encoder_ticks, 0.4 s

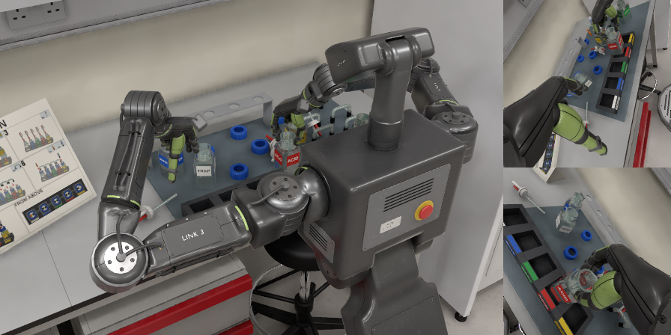R joints 87 33 -75 127 62 -86 64, 402 -24 178, 1 0 -100, 88 47 1, 34, tips 15 20 124, 24 70 125, 6 69 125, -10 43 56, -22 41 51. L joints 107 93 -70 126 117 -83 -6, 308 308 281, -1 0 -100, -69 72 1, 96, tips 15 12 123, 24 -105 124, 6 -106 125, -10 -40 66, -21 -39 60. Torso joints 461. Base. Camera -669 663 1038, 70 -38 -60, -49 -87 -2
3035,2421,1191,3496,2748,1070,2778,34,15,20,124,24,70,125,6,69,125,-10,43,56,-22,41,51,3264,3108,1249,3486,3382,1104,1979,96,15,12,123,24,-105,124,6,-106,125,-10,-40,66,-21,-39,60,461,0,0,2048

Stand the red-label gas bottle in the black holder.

3005,2424,1177,3496,2723,1085,2787,19,18,49,116,22,55,121,5,55,120,-10,43,56,-21,41,51,3263,3109,1248,3487,3382,1104,1979,96,15,12,123,24,-105,124,6,-106,125,-10,-40,66,-22,-39,60,461,0,0,2048
